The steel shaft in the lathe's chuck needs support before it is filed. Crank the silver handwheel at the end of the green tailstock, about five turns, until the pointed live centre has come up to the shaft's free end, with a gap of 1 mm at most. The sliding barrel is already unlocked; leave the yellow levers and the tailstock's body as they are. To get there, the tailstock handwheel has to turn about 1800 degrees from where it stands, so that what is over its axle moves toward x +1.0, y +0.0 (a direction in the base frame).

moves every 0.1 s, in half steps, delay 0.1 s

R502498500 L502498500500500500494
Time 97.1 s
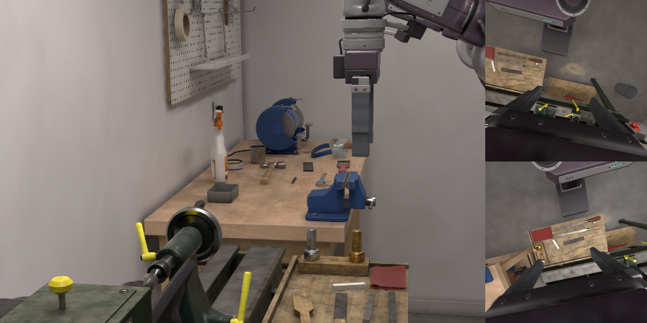C512 R563567659500600500479500402110e618527646 L545561553500600500479500402110e599526549

L493506512496506506500
L480518533489516513485
L465528558483526521500
L450536579478534529490
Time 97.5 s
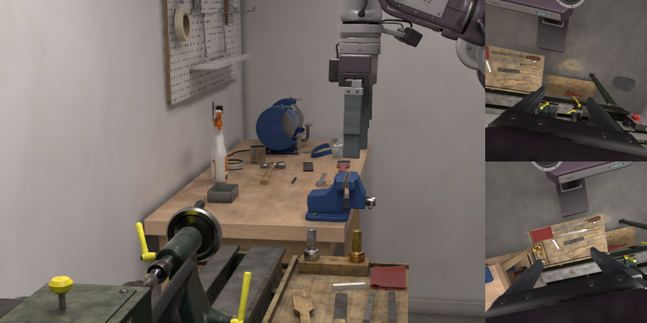C512 R562567659500600500479500402110e618527646 L541564557494600495471493404095e601525551

L441542589474540534500
L437544592474542536490
L435542592476542535500
L433542590476542535490
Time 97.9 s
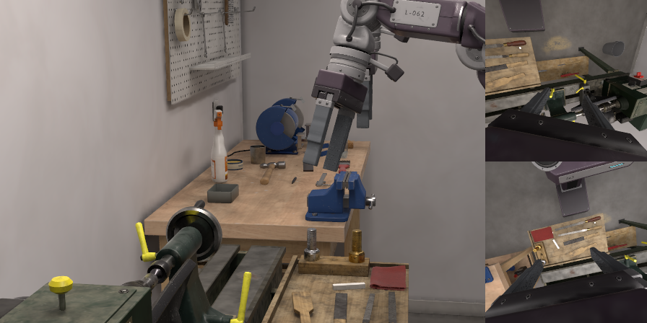C512 R563567660500600500479500402110e618527646 L528573576468593481450467420075e605524559

L431542590474544538500
L427542588474546538489
L425542586474546538500
L421542583472546540492
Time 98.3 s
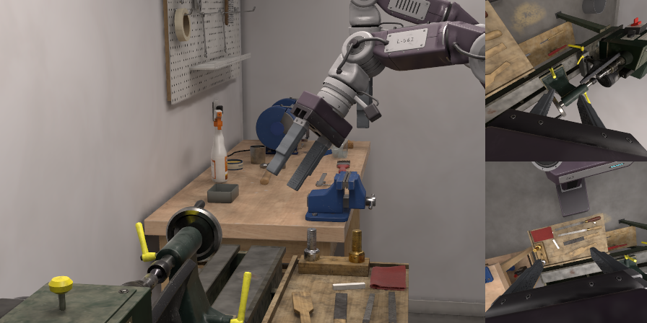C512 R563567660500600500479500402110e618527646 L513583595439577479441439447054e604527568

L416540579472546540500
L416538571472548540500
L413534561472548540500
L413534551470548540500
